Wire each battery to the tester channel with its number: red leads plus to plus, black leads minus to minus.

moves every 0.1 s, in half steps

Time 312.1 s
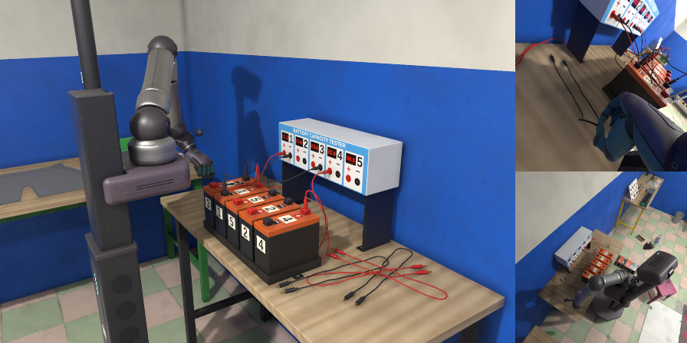C519 R441651656505600506581500442000t517536607i520548608m507545563r490543556l478541551e417518626

R377658502499516502500e438638576
R397636502e443624558
R419610502
R446572499502502501500
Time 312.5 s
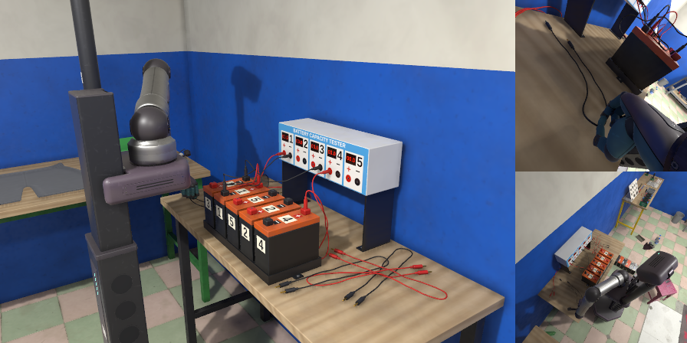C519 R427670656505600505578500438000t517536607i520548608m507545563r490543556l478541551e408537637

R468542499e492542514
hold
hold
hold
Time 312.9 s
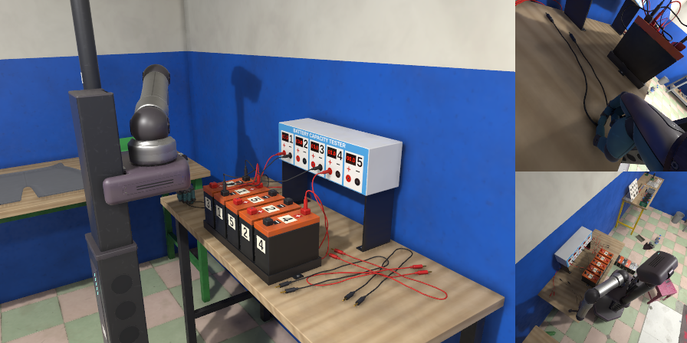C519 R423676656504600506578500437000t517536607i520548608m507545563r490543556l478541551e407542638

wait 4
R501498498
hold
hold
Rt501512493i502491492m500500501l500500501
Rt501505497i501500497m500499505r500498503l500500503
Rt500498499i499510500m500499510r500499505l501498507
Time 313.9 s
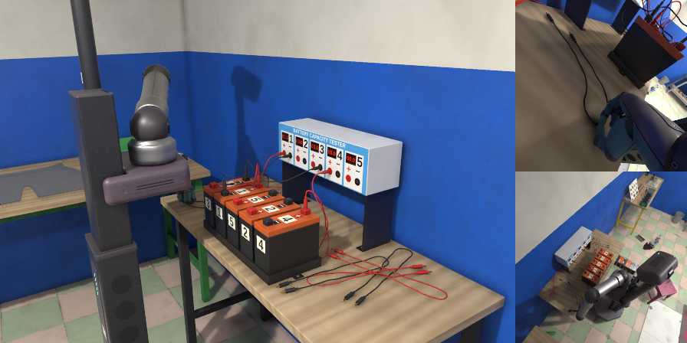C519 R423676657504600506578500437000t518537606i520549607m507544564r490542557l478541552e407542638

Rt500495501i498514501m500500508r500498506l500499505
Rt500493501i497514501m500500506l500499503
Rt500496501i499507501m500500503r500500502l500500502
Ri500501500r500500502
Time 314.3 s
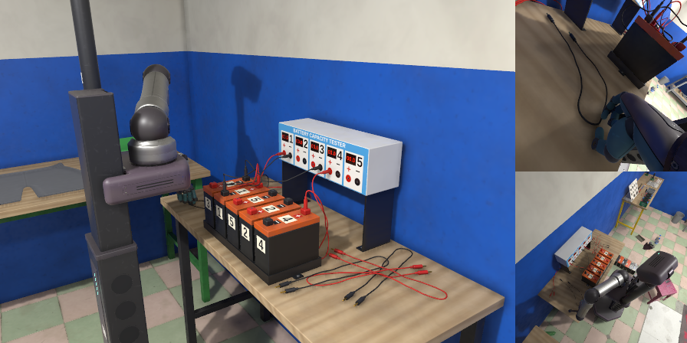C519 R423676657504600506578500437007t518531607i518564608m507544573r490541563l478540557e407542638

Ri500499500r500500502
Rr500500502l501500501
Rr500500502
R499494497
R499486497l500499501
R499464497
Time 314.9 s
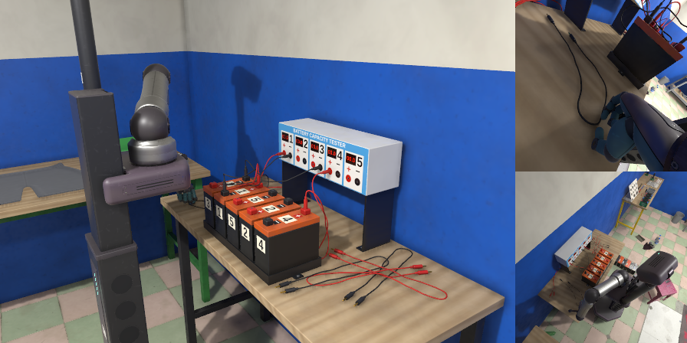C519 R423675657504600506578500437007t518531607i518563608m507543574r490541566l479540559e407542638

R501434498
R501426498
R501442498
hold
